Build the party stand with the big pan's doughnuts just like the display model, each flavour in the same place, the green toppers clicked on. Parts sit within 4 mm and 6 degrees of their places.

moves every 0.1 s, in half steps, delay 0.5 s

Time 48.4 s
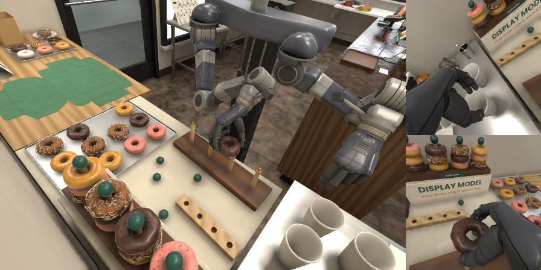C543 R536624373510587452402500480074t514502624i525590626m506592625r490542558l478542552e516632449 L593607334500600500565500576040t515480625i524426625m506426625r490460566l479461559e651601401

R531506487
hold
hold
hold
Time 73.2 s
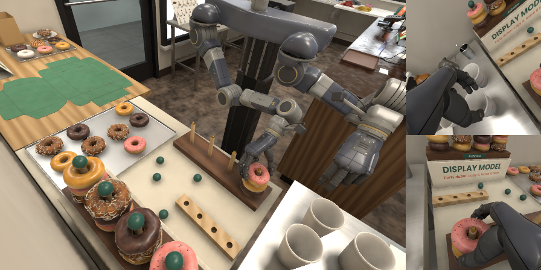C543 R560643361510587451402500479080t515498625i524592626m506595625r490542557l478542552e541627453 L593607335500600500565500576040t515480625i524426625m506426625r490460566l479461559e651601400

R461446542r500500502l500500502
R440460563r500500502
R427478575r500500502l501500502
R422490578r500500502e471552539
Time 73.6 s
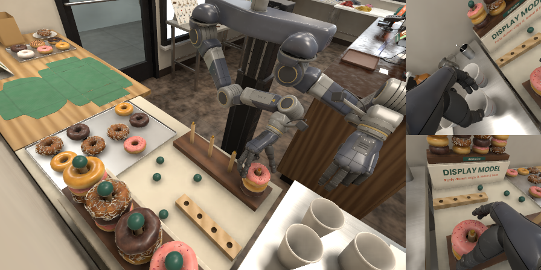C543 R560638361510587451402500479096t515490624i524605625m506605626r490541560l478540553e542625452 L593607335500600500565500576040t515480625i524426625m506426625r490460566l479461559e651601400

R421500575r500500502l501500502e485550552
R421506575e497546562
R419510575r500499501l500500502e496542564
R417512574e482540557
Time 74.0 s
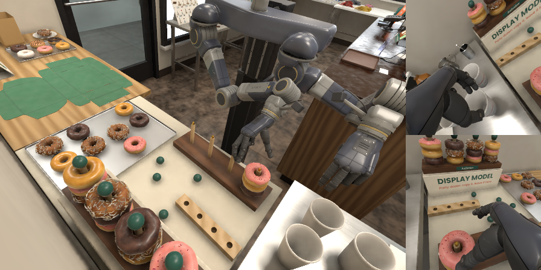C543 R552627369511587451402500479096t515488623i524604625m506606625r490541563l478539556e539629454 L593607334500600500565500576040t515480625i524426625m506426625r490460566l479461559e651601400

R415514574r500499501e465538550
R416516572
R417518570
R415518569500502500500
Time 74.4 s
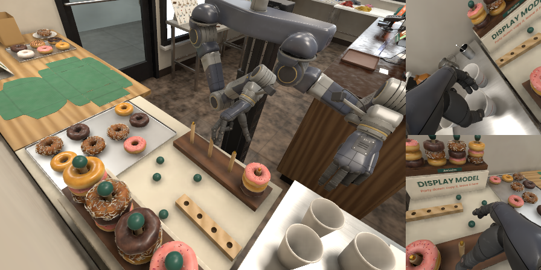C543 R536626385511586451402500478096t515488623i524604625m506606625r490541565l479539558e535640465 L593607335500600500565500576040t515480625i524426625m506426625r490460566l479461559e651601400

R415518567
R415518567
R413518567
R414518565
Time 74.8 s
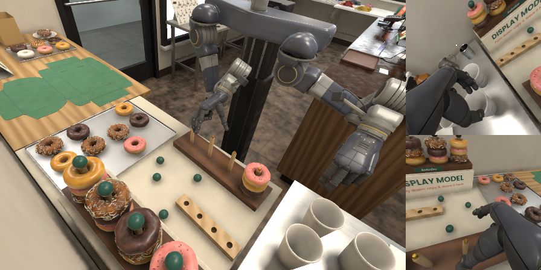C543 R518629401511586451402500479096t515488623i524604625m506606625r490540566l478539560e528648477 L593607335500600500565500576040t515480625i524426625m506426625r490460566l479461559e651601400

R414518565
R412520564
R413520562
R413520562
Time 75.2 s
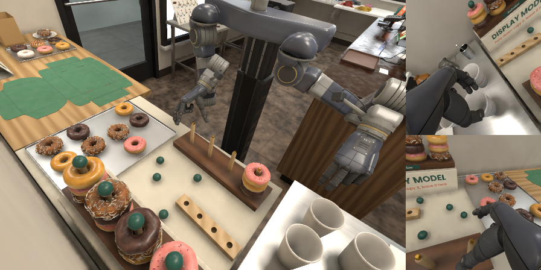C543 R499633415511586451402500479096t515488623i524604625m506606625r490540566l478539560e517654490 L593607335500600500565500576040t515480625i524426625m506426625r490460566l479461559e651601400

R411520562
R410520559
R410520557
R410520557
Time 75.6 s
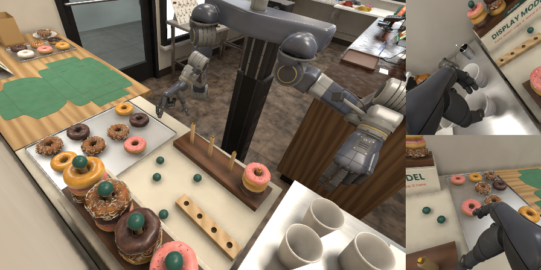C543 R480638429511586451402500479096t515488623i524604625m506606625r490540566l478539560e509656507 L593607335500600500565500576040t515480625i524426625m506426625r490460566l479461559e651601400

R410520557
R409518555
R407520554
R410522553e467494349
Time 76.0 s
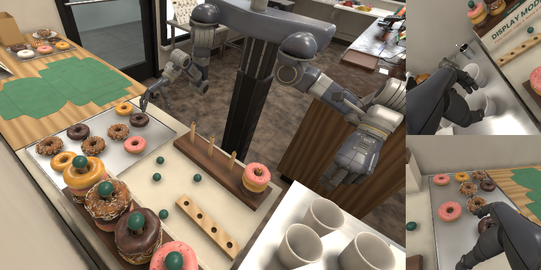C543 R461642441511587451402500479096t515488623i524604625m506606625r490540566l478539560e510654519 L593607335500600500565500576040t515480625i524426625m506426625r490460566l479461559e651601400

R417520549
R426516541
R443512534
R463508524
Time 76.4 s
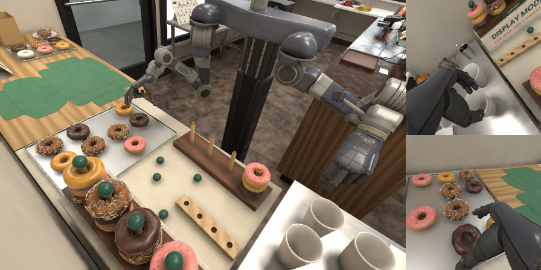C543 R441646453510586451402500479096t515488623i524604625m506606625r490540566l478539560e513656508 L593607335500600500565500576040t515480625i524426625m506426625r490460566l479461559e651601400

R483504513
hold
hold
hold
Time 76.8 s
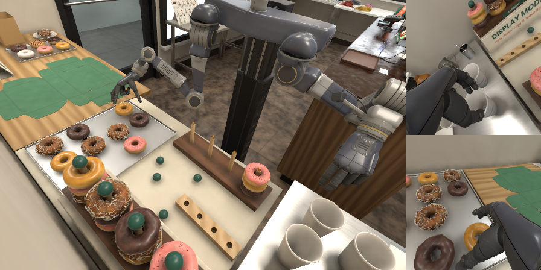C543 R422651463511586451402500479096t515488623i524604625m506606625r490540566l478539560e502653481 L593607334500600500565500576040t515480625i524426625m506426625r490460566l479461559e651601401

hold
hold
hold
hold
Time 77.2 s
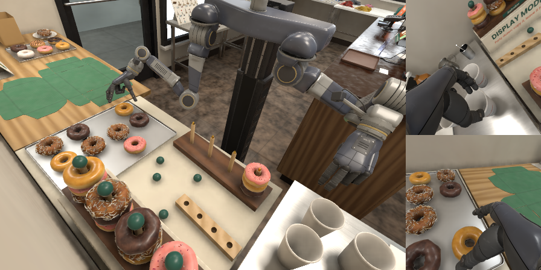C543 R417652466510587451402500479096t515488623i524604625m506606625r490540566l478539560e497651478 L593607335500600500565500576040t515480625i524426625m506426625r490460566l479461559e651601401

hold
R501524503498500499500
R501546503
R499550502
R499544502
R499534502
R499520504
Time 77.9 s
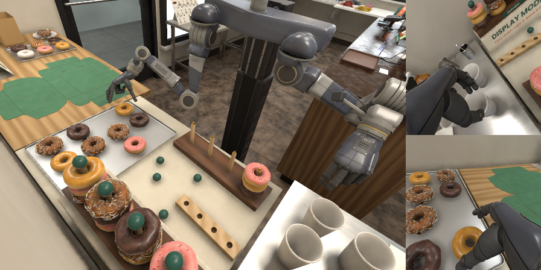C543 R417652466510587451402500480096t515488623i524604625m506606625r490540566l478539560e497651478 L593607335500600500565500576040t515480625i524426625m506426625r490460566l479461559e651601401

R499508502
R501502503
hold
hold
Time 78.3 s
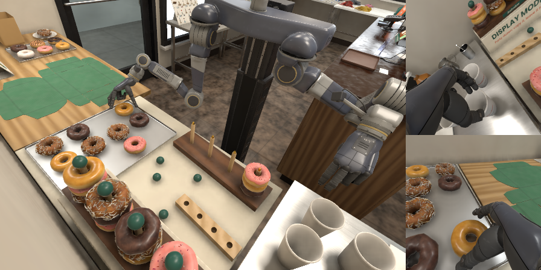C543 R417662466510586451402500479096t515488623i524604625m506606625r490540566l478539560e504654485 L593607335500600500565500576040t515480625i524426625m506426625r490460566l479461559e651601401

R499500502t500506501i500496500m500496500
R499502502i500495501m500495500
Rt500507501i500497500m500495500
Rt500501501i500505499m500495500
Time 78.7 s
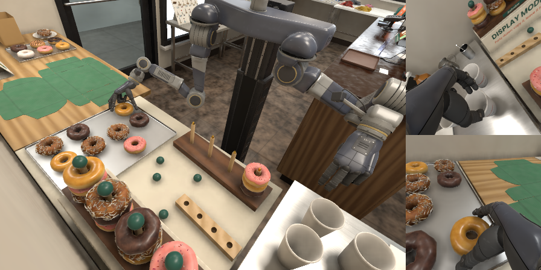C543 R417665466510586451402500480096t515488623i524604625m506606625r490540566l478539560e506654487 L593607335500600500565500576040t515480625i524426625m506426625r490460566l479461559e651601401

Rm500495500
Rm500495500
Rm500495500
Rt500501500i500502499m500499500
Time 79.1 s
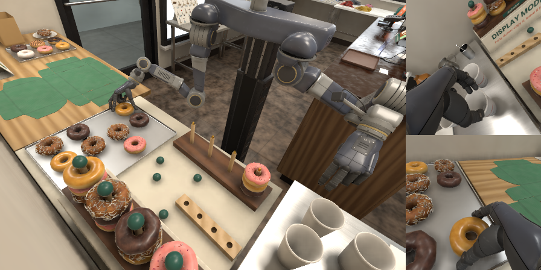C543 R417665466510586451402500480094t515491623i524599626m506602625r490540566l478539560e506654488 L593607335500600500565500576040t515480625i524426625m506426625r490460566l479461559e651601401

Rt500506501i500499500m500498500r500500498l501500499
Rt500508502i500499500r500500497l501500497
Rt500507502i500499500m500496500
R501496503r500500497l501500497
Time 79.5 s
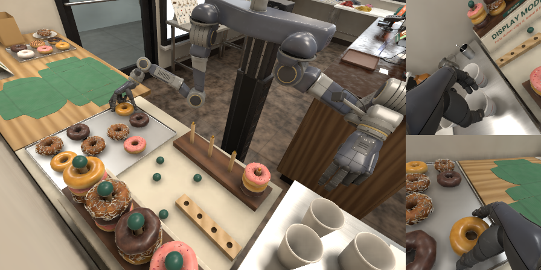C543 R417665466510586451402500480092t515492624i524602626m506596625r490540566l478539560e506654488 L593607335500600500565500576040t515480625i524426625m506426625r490460566l479461559e651601401

R502474501i500501500r500500497
R506450496t500507501l500500498
R527432481r500500497l500500498e487492469
R548424467
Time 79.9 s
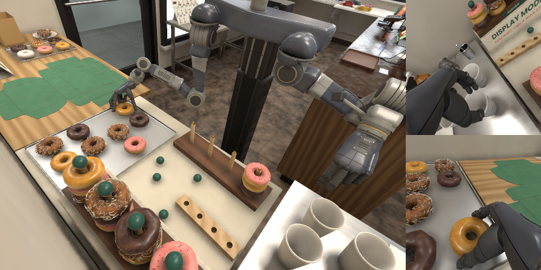C543 R417665466510586451402500480088t515494625i523599626m506596625r490540564l479539558e506654488 L593607335500600500565500576040t515480625i524426625m506426625r490460566l479461559e651601401

R567432454t500503501m500495500r500501498l500501498
R576442447
R582452442i500499500r500501499l500501499
R582458440r500501499l500501499
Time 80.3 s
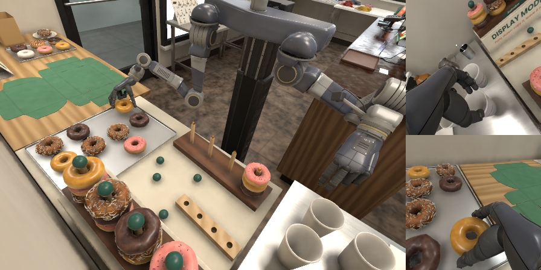C543 R418659466510586451402500480087t515495625i523599626m506595625r490540561l479539555e503654484 L593607335500600500565500576040t515480625i524426625m506426625r490460566l479461559e651601401

R582464440r500501499
R585466439r500501499
R587468440
R587472440
